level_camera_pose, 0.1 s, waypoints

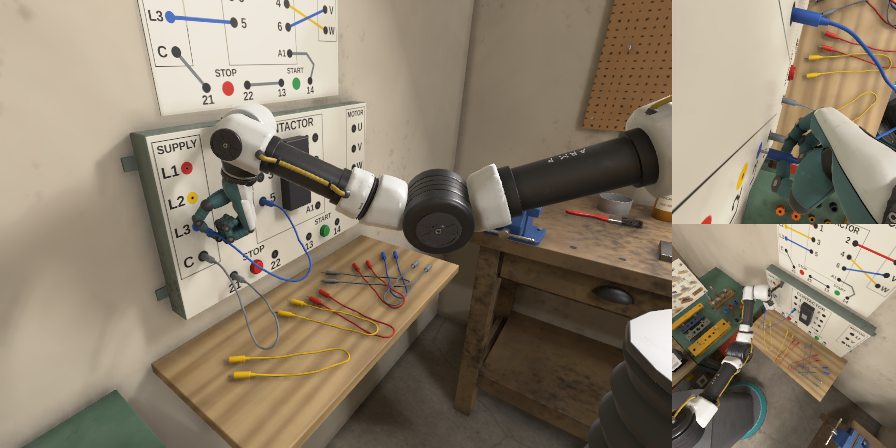R -246 284 593, -77 59 -23, 45 77 45, 1, tips 17 35 105, 19 56 107, 7 45 63, -10 43 56, -22 41 51. Base. Camera 549, -1 41 91, 100 2 0
R439571398423559477545577545001t500500500i500500500m500500500r500500500l500500500 B500500500

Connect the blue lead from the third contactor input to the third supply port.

R438570399423559477545577546000t502514492i502486491r500499500
